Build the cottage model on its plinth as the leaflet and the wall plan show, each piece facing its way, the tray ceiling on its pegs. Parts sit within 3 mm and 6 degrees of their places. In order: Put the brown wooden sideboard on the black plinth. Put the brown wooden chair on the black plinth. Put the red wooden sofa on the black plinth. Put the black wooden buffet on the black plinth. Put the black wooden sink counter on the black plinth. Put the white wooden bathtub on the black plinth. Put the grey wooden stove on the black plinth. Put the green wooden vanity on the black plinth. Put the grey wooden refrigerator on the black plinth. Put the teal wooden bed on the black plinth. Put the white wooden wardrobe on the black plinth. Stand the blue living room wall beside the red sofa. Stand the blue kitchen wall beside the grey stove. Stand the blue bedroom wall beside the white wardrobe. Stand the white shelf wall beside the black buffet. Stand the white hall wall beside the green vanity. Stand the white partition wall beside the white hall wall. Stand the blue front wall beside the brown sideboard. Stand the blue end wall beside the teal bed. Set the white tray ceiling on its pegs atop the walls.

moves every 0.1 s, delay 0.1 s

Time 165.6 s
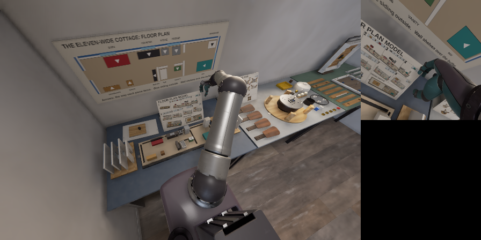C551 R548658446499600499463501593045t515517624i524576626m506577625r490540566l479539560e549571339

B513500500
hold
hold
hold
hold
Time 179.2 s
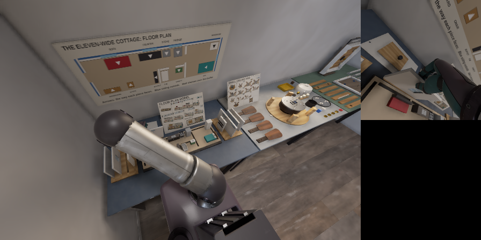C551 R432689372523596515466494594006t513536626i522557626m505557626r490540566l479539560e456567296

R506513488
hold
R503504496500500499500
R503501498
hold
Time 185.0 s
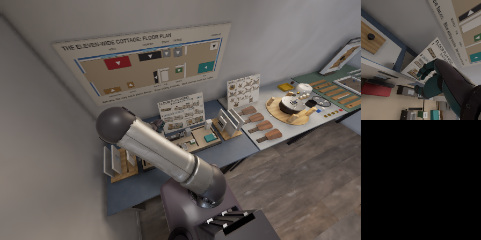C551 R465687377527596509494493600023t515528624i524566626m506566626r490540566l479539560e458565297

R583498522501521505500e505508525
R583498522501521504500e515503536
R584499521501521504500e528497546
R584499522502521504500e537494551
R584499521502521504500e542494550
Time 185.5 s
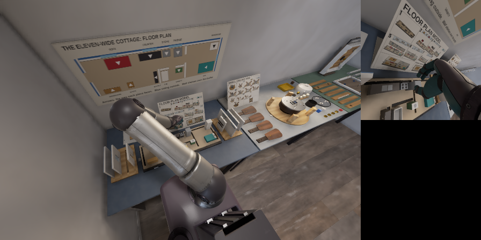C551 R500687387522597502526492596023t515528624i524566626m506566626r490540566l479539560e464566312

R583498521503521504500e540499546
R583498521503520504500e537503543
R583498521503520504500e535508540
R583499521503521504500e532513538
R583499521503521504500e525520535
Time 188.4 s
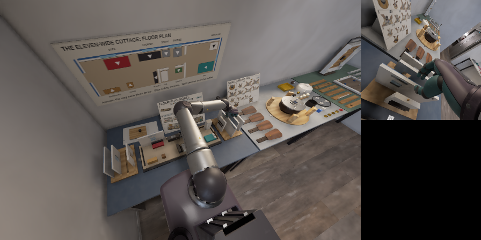C551 R603692414510599504593489535023t515528624i524566626m506566626r490540566l479539560e502614356

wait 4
R500506499
R500514499
R500522499
R500526499
R500524499500500500500
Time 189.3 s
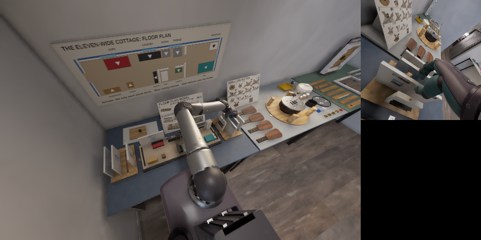C551 R603697414510599504593489535023t515528624i524566626m506566626r490540566l479539560e503616356

R500520499
R500512499
hold
hold
hold
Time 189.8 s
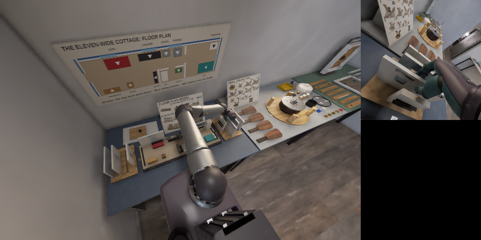C551 R603703414510599504593489535023t515528624i524566626m506566626r490540566l479539560e504620356

hold
Rt501512500i498494500m498492500
hold
Ri498494500m499491499
Rt500505500i499492499m500490497
Rt500508499i499492499m500489496
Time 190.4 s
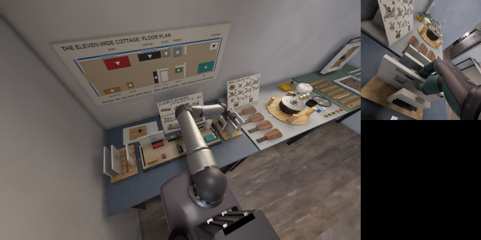C551 R603703414510599504593489535009t516536625i521560626m504559626r490540566l479539560e504620356

Rt500513497i499491498
Rt501518495i499490497
Rt501519494
Rt500519494
Rt500519493
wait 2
R500494498
R500488498
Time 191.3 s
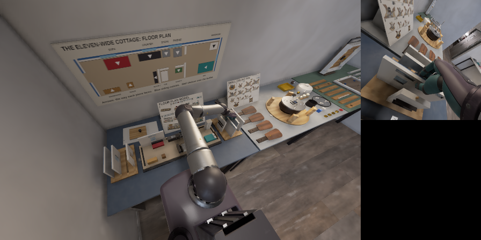C551 R603703414510599504593489535007t515535625i521557626m503557626r490540566l479539560e504620356

R500479499
R500469499e494485499
R500453500
R500437500
R500424499
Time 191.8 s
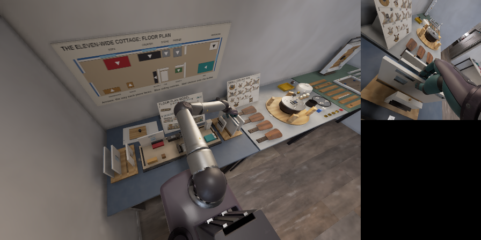C551 R603690414510599504593489535007t514535625i521557626m503557626r490540566l479539560e502612356

R499417498e491457493
R496417497
R489421497499499500500
R475434494500496500500
R459449492500491500500e467462477
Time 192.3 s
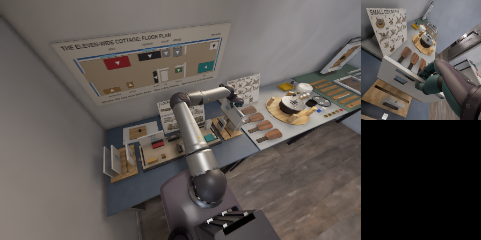C551 R602662414510599504593489536007t514535625i521557626m503557626r490540566l479539560e499598353

R442468488501481500500
R429483486501471501500
R422497484501464502500e487418450
R420505484500461502500
R423510484500462502500
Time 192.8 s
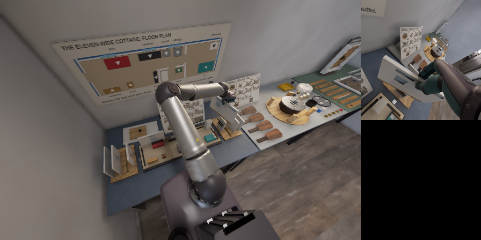C551 R578652410507599509577489563007t514535625i521557626m503557626r490540566l479539560e488575340

R427510486500463501500e536433456
R429509486500464501500e523457466
R426509486500462501500e507475475
R422510485500460501500e495488482
R419510485500458502500
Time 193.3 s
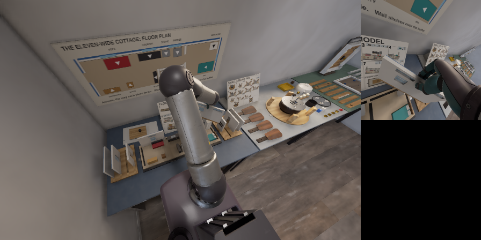C551 R544657405499600510532491594007t514535625i521557626m503557626r490540566l479539560e495550322

R419511485500458502500
R418513486500458503500
R419519486500460503500
R422527486499463502500
R431539487499471502500
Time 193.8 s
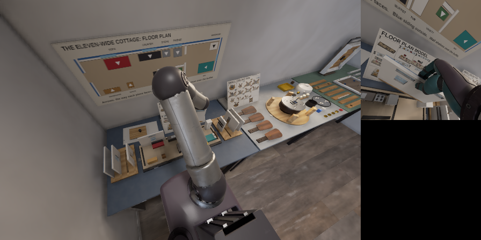C551 R515662400493599508483491598007t514535625i521557626m503557626r490540566l479539560e492550320

R445552490
R463559492500492501500
R480560495
R492552497
R499539498
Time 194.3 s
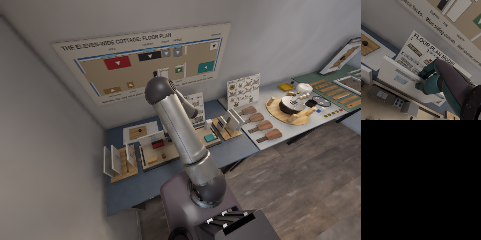C551 R497683397490599505464492593007t514535625i521557626m503557626r490540566l479539560e483562327

R501525499
hold
R501505499
hold
hold
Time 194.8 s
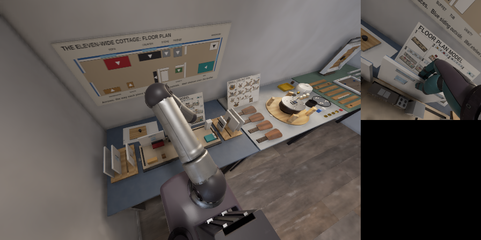C551 R497692397490599505464491593007t514535625i521557626m503557626r490540566l479539560e480571333

hold
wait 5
R501500496
R499503492500499501500
R498505488
R498506487
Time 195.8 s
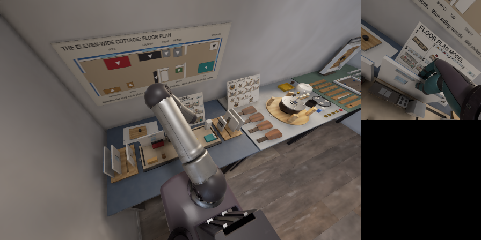C551 R496692395490599505463491593007t514535625i521557626m503557626r490540566l479539560e479572333

R498506487501500501500
R498505490
R499503493
R500501496500500501500
hold
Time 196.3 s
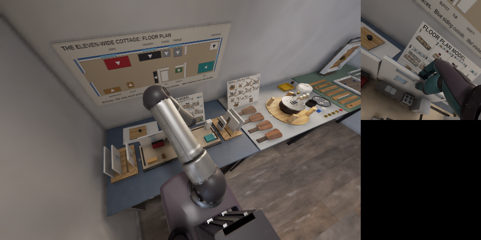C551 R495695392489599506463490593007t514535625i521557626m503557626r490540566l479539560e478574333

hold
hold
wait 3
R501499500
R500501500
R500502500
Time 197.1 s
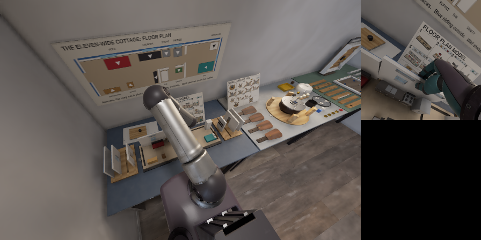C551 R495695392488599506463490593007t514535625i521557626m503557626r490540566l479539560e478574333

R501504500
R501505499
R501505499
hold
R501501500
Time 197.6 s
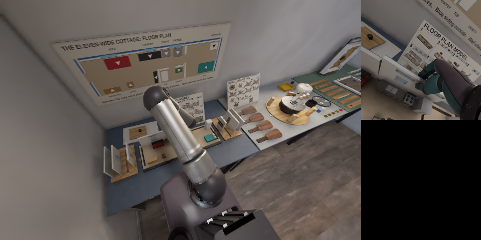C551 R495697392488599506463490593007t514535625i521557626m503557626r490540566l479539560e477576334

hold
hold
R501499499
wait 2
R503499499
R505499499501500501500
R505500499
R503501499501500500500
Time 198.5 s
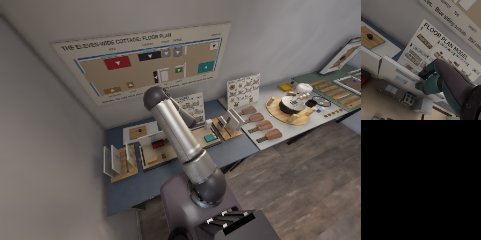C551 R496697392488599506463490593007t514535625i521557626m503557626r490540566l479539560e478576334

R500503499501500498500
R497504498501500497500
R496505497501500497500
R495506497501500497500
R496505497
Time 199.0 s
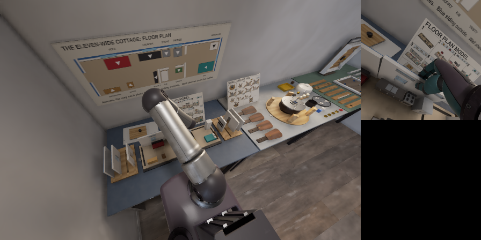C551 R495699392490599507463490592007t515535625i521557626m503557626r490540566l479539560e476577334

R497503498
hold
R500500499
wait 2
Rt499503499i500495498m500496498
Rt501500500i500499500m500499500
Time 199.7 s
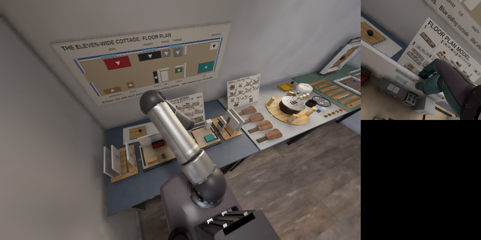C551 R494700391492599508463490592007t514535625i521557626m503557626r490540566l479539560e474579333

Rt500498500i500503500m500502500
Rt500497499i499505500m500505500
R501498499t500492499i499510500m500511500
Rt500494499i501508500m502509500
R502498499t500497500i503504500m503504500
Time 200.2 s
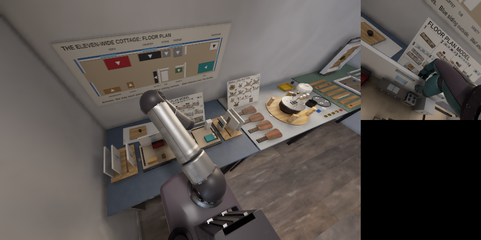C551 R494700391492599508463490592024t515527625i520566626m503566626r490540566l479539560e474579333

R502497499i503500499
R502492499t500501499
R501484499m501499500
R497474497500498500500t500501500
R491467494500495500500
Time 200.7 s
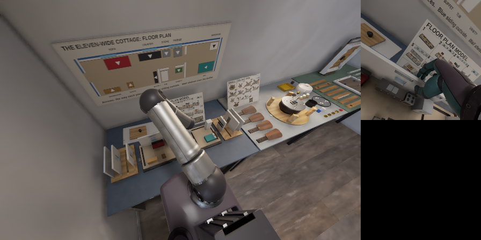C551 R494696391492599508463490592023t515527624i523566625m506566626r490540566l479539560e474575331

R477470487500490499500
R463478479500486499500
R447488471499481499500
R437495465499477499500
R431499461499474499500
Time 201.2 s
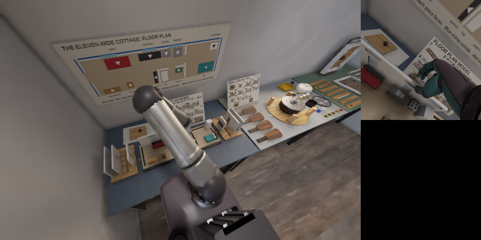C551 R481688385492599506448490585023t515528625i523566625m506566626r490540566l479539560e473567323

R428501460499474499500
R427501460499473498500
R428501460499474498500
R428501460499473498500
R428501460500474499500
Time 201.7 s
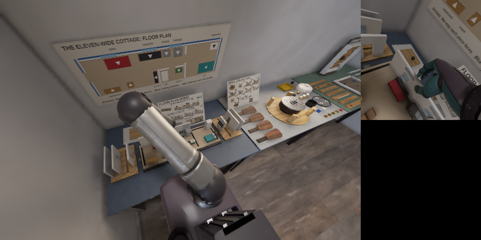C551 R453689370493600502421493562023t515528625i523566625m506566626r490540566l479539560e466564312

R427501459500474499500
R427501459500474499500
R427500459500473499500
R428501460500473498500
R428501460500473498500
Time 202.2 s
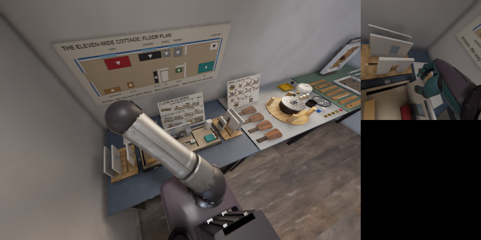C551 R424689354495600500405495530023t515528625i523566625m506566626r490540566l479539560e461565304

R428501460500474498500
R427500459501474499500e481519484
R428500459501474499500e478524483
R429500460501474499500e477528482
R431500461501475499500e477531483
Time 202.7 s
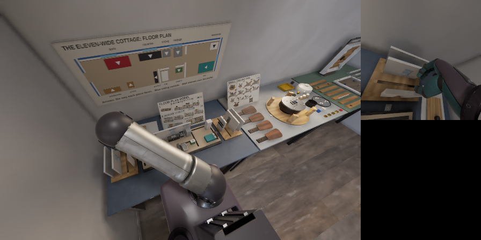C551 R395690339498600499400498494023t515528625i523566625m506566626r490540566l479539560e454570298

R439500465501478499500e479532486
R449501470501481500500e482531489
R464502478501486500500
R476503485500491500500
R488502492500495500500
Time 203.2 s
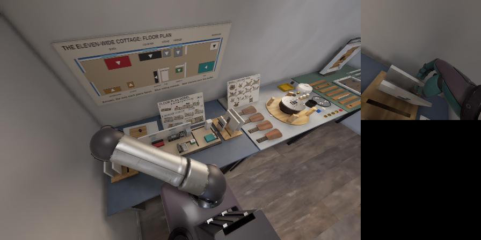C551 R373691327500600500406500467023t515528625i523566625m506566626r490540566l479539560e447582292

hold
hold
hold
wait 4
R501506500
R501514501
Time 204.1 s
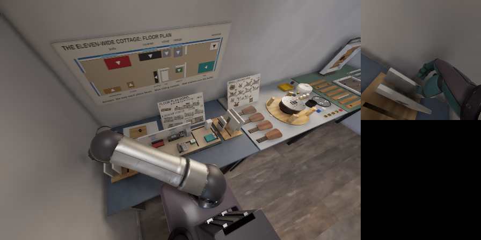C551 R371692326500600500407500464023t515528625i523566625m506566626r490540566l479539560e445585292

R500522501
R500526501
R501524500
R501519500
R502512499
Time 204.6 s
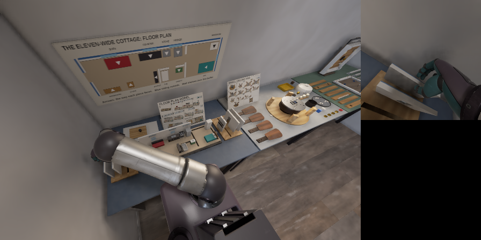C551 R370699326500600500407500464023t515528625i523566625m506566626r490540566l479539560e444590294

hold
hold
hold
hold
Rt501508500i498494500m498493500
Rt501511500m498491499
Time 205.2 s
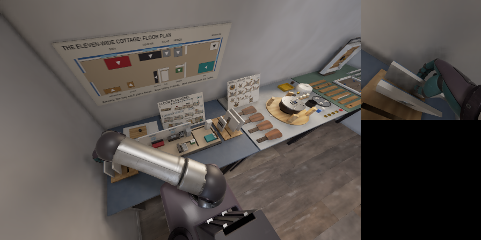C551 R370703326500600500407500464023t515528625i523566625m506566626r490540566l479539560e444592295

Ri499493500m498491499
Ri499493500m499491498
Rt500508498i499492499m500489497
Rt501512496i499491498m501488495
Rt501517495i499489497m501487493
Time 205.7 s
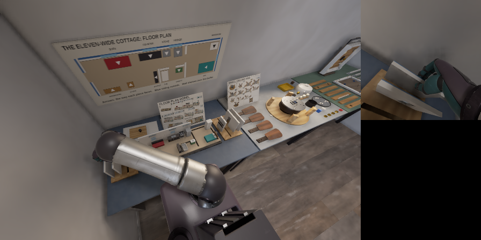C551 R370703326500600500407500464008t515533626i521556626m504556626r490540566l479539560e444592295

Rt501520494m501487493
Rt501524492m501487492
Rt501527491
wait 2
R501494500
R501488500
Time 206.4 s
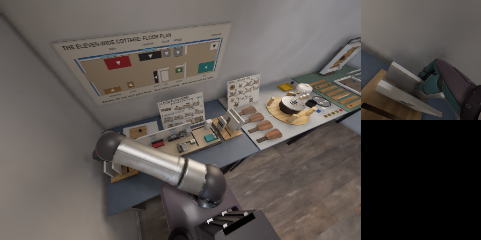C551 R370703326500600500407500464006t515534626i520556626m503555625r490540566l479539560e444592295

R501476500e502486493
R501464499e504479490
R501446499e508468486
R502433499e512461484
R503422500e516456483
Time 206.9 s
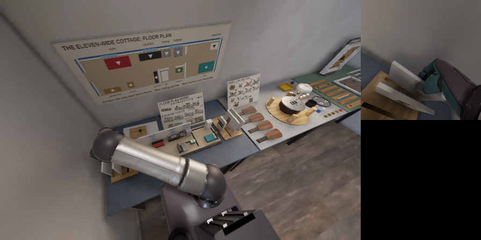C551 R370691326500600500407500464006t515534626i520556627m503555625r490540566l479539560e446582292

R506419502e519456484
R516424506500500500500e522457488
R529434514500501500500e525458493
R547448523500504500500e528459499
R560462530499507500500e530461502
